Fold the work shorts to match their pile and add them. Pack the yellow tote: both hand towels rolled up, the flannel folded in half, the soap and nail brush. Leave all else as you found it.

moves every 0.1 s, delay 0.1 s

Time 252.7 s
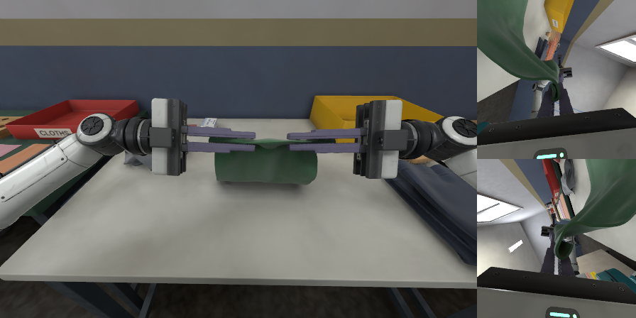C535 R523540320400504504502588453008e624567257 L508540320600504497505411546010e388565276 E500536

R500493503518499499500 L500493503517500500500
R501492504518499500500 L500493503517500500500
R501492503518499500500 L500492503518501499500
R500493503518499500500 L500493503518501499500
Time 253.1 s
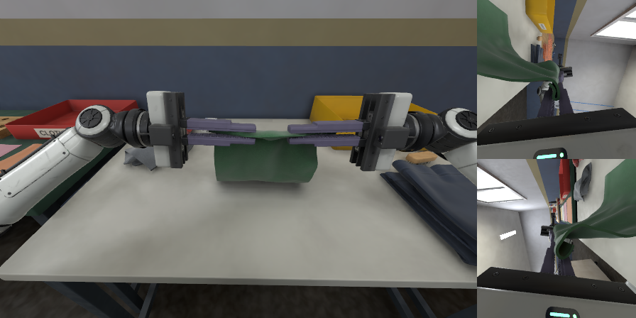C535 R523537321400504504503598479008e622569259 L508537322600504497505402521010e390566278 E500536

R500493503518500500500 L500492503518501499500
R500493503518500500500 L500493503518501499500
R500493503518499499500 L500493503517500499500e503499503
R500492503517499499500 L500493503517500499500
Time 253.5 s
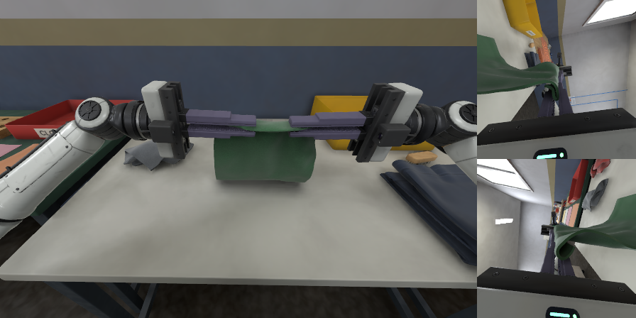C535 R523534322400503504503600507008e619571262 L508534323600503496503400493009e393568280 E500536

R501492503517499500500 L500492503518501499500
R501493503518499500500e496500505 L500493503518501499500
R500494503518500500500 L500493503518501499500
R500495502518500500500 L500495502517501500500
